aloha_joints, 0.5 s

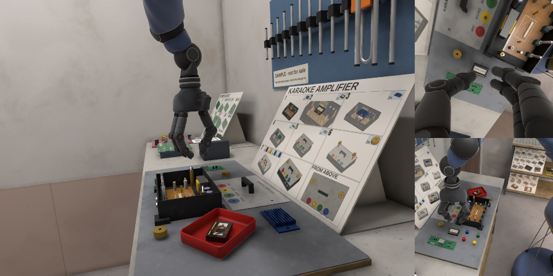R joints 130 11 -120 102 -61 34 -6, 717 61 103, 0 0 -100, -100 -9 0, 30, tips 0 -28 176, 15 25 178, -15 25 178. Torso joints 450. Base. Camera 419 -614 252, 45 88 -16, 88 -46 -7
[2.266, 0.188, -2.092, 1.776, -1.066, 0.592, -0.100, 0.20, 0.000, -0.028, 0.176, 0.015, 0.025, 0.178, -0.015, 0.025, 0.178, 0.450, 0.000, 0.000, 0.000]

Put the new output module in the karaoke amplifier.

[2.189, 0.173, -2.059, 1.750, -1.098, 0.531, 0.191, 0.23, 0.000, -0.029, 0.176, 0.015, 0.028, 0.178, -0.015, 0.028, 0.178, 0.450, 0.000, 0.000, 0.000]
